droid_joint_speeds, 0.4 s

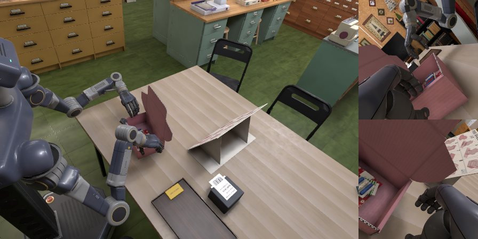R joints 35 44 -58 113 22 -100 36, 486 -139 115, 0 0 -100, 100 3 0, 55, tips 15 12 124, 21 82 126, 4 82 126, -12 82 122, -27 84 109. L joints 35 42 -27 64 91 -101 -88, 515 162 80, 10 -55 -83, 6 83 -55, 30, tips 15 -24 125, 21 -69 125, 3 -69 125, -12 -70 122, -27 -72 110. Torso joints 466. Base. Camera 197 -702 992, 43 55 -71, 85 -52 11

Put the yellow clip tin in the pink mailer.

[0.72, -0.11, 0.15, -0.06, 0.40, 0.23, -0.82, 0.02, 0.001, -0.038, 0.000, 0.000, 0.039, -0.001, 0.000, 0.039, -0.002, 0.000, 0.039, 0.001, 0.000, 0.032, -0.011, 0.00, 0.00, 0.00, -0.01, 0.00, 0.00, -0.01, 0.70, 0.000, 0.000, 0.000, 0.000, 0.000, 0.000, 0.000, 0.000, 0.000, 0.000, 0.000, 0.000, 0.000, 0.000, 0.000, 0.002, 0.000, 0.000, 0.000]
